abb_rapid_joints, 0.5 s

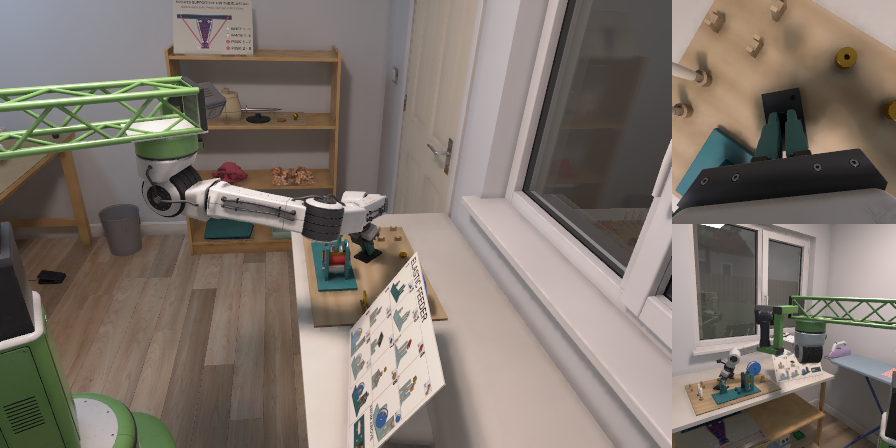R joints 47 85 -105 83 -102 51 21, 934 -5 837, 40 14 -91, 33 -94 -1, 12. Torso joints 378. Base. Camera 109 -1098 1659, 47 74 -47, 85 -52 3
MoveAbsJ [47.0,85.5,-105.2,82.5,-101.6,50.6,21.4], vmax, fine, tool0;
g_MoveTo 11.5;
Set_torso [378.3];
Set_base [0.0,0.0,0.0];

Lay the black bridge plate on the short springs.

MoveAbsJ [47.4,89.3,-103.0,85.1,-100.0,53.8,25.4], vmax, fine, tool0;
g_MoveTo 6.9;
Set_base [0.0,-0.2,0.0];
